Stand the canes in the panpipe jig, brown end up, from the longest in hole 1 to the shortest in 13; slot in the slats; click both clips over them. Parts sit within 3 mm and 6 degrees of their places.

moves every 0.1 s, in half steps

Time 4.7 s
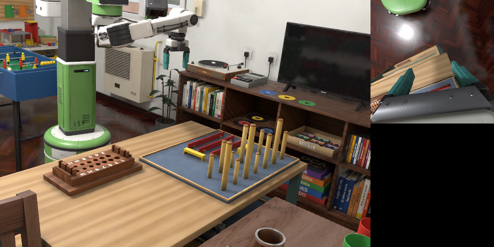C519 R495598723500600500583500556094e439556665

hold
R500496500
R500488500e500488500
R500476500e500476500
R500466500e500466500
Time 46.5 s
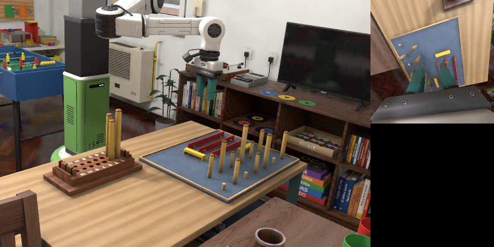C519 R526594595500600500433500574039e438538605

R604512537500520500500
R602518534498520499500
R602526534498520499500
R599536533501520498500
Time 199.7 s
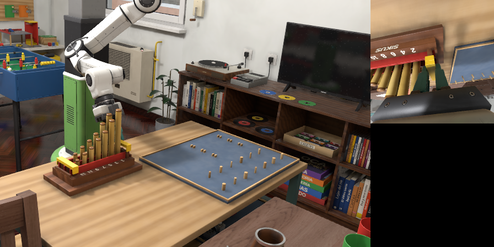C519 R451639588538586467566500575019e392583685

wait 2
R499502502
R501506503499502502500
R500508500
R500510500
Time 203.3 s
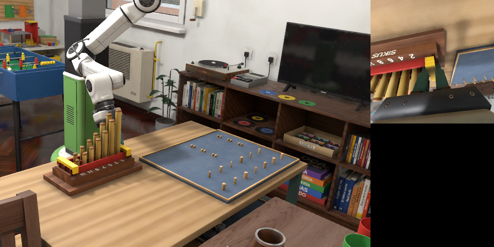C519 R451644588538586465566501575020e394585686

hold
R497518501e509510499
R497508501
R497500501
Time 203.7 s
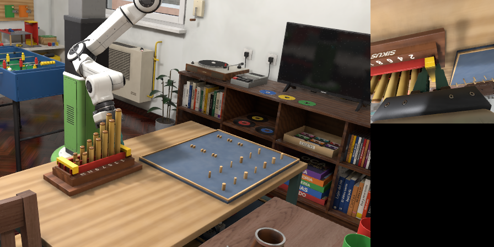C519 R451645588538586466566501575019e395586686

R497492501
R497490501
hold
hold
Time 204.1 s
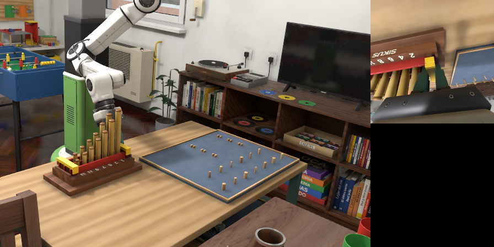C519 R451643588537586467566500575019e394586686

hold
R499496502
R499494502
R499502502
R500514500
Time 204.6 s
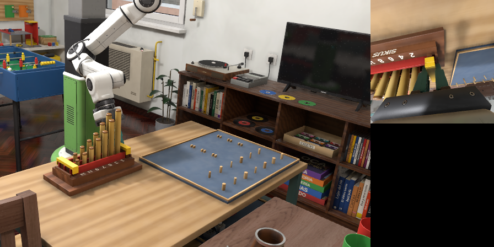C519 R451644588537586466566501575019e394586686

R500520500
R499520502
R499528502
R499534502
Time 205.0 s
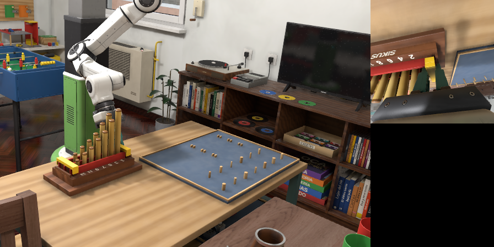C519 R451645588538586465566501575019e395586686

hold
hold
R497520503
R497510503
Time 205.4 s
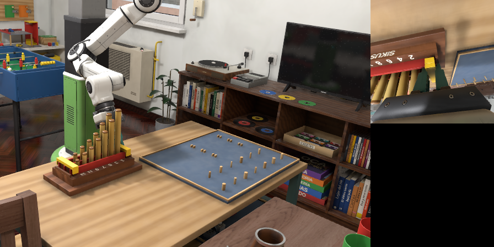C519 R451645588538586465566501575019e395586686

R497502503
R497494503
hold
R497492501
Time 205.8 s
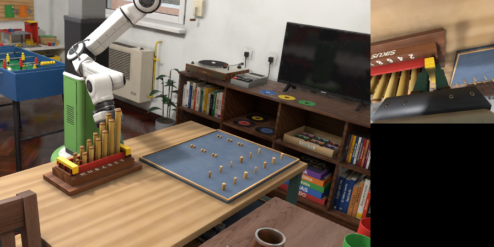C519 R451644588538586466566500575019e395586686

hold
hold
hold
R499496502
R499492502
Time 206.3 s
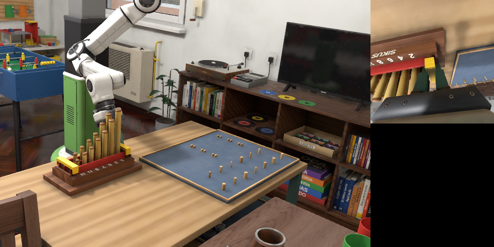C519 R451644588537587467566500575019e395586686

R499500502
R500514500
R500522500
R500522500
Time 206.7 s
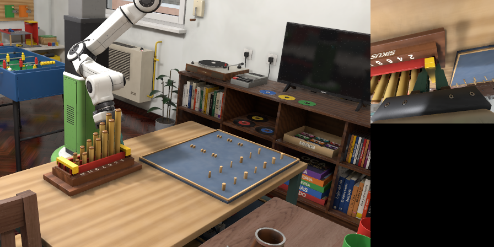C519 R451645588538586466566501575019e395586686

R499530502
R499534502
R499536502
hold
R499526502
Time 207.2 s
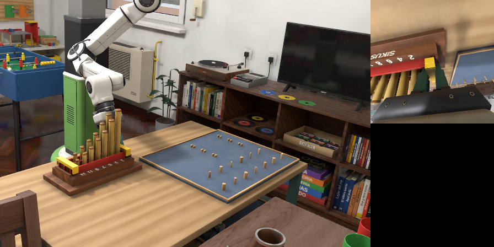C519 R451645588538586465566501575019e395586686

R499516502
R499506502
R499498502
hold
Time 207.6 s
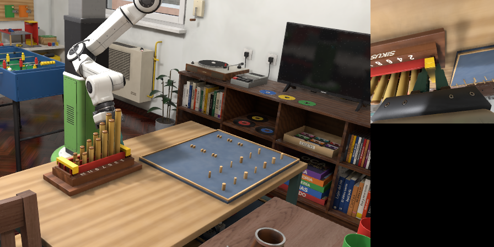C519 R451645588538586466566501575019e395586686

hold
hold
R497500501502500501510
R497500501502500501505
hold
